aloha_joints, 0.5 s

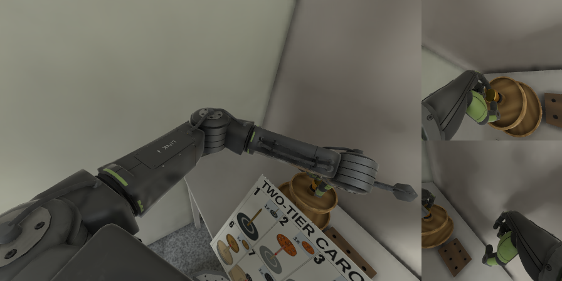R joints 105 90 -92 125 -103 68 -128, 420 -351 304, 5 20 -98, 98 -18 1, 26, tips 16 19 106, 17 75 108, 6 44 74, -10 40 66, -22 39 59. L joints 82 -3 -90 86 45 -90 92, 486 -122 186, 1 0 -100, -100 -4 -1, 16, tips 17 -25 106, 18 -68 108, 6 -43 70, -10 -40 62, -21 -40 56. Torso joints 466. Base. Camera 94 36 642, 63 34 -70, 48 -88 0
[1.437, -0.047, -1.575, 1.506, 0.784, -1.576, 1.598, 0.16, 0.017, -0.025, 0.106, 0.018, -0.068, 0.108, 0.006, -0.043, 0.070, -0.010, -0.040, 0.062, -0.021, -0.040, 0.056, 1.837, 1.569, -1.600, 2.188, -1.800, 1.180, -2.225, 0.27, 0.016, 0.019, 0.106, 0.017, 0.075, 0.108, 0.006, 0.044, 0.074, -0.010, 0.040, 0.066, -0.022, 0.039, 0.059, 0.466, 0.000, 0.000, 0.000]

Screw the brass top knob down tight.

[1.444, 0.139, -1.582, 1.587, 0.940, -1.104, 0.919, 0.01, 0.019, -0.040, 0.100, 0.020, -0.053, 0.100, 0.006, -0.043, 0.064, -0.010, -0.041, 0.057, -0.021, -0.041, 0.052, 1.838, 1.570, -1.598, 2.185, -1.796, 1.181, -2.231, 0.27, 0.016, 0.018, 0.107, 0.016, 0.076, 0.108, 0.006, 0.044, 0.074, -0.010, 0.041, 0.066, -0.022, 0.039, 0.059, 0.465, 0.000, 0.000, 0.000]
